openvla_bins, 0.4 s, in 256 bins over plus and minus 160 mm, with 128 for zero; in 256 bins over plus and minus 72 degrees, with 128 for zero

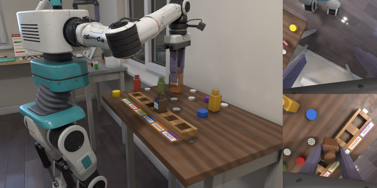R 139 -63 888, 3 94 33, -58 29 -76, 42. L -307 -386 1299, 2 95 32, -90 -12 41, 128. Base. Camera 412, -2 -95 -33

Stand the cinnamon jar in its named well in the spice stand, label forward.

110 183 102 129 170 142 68 128 128 128 128 128 128 255 128 128 128
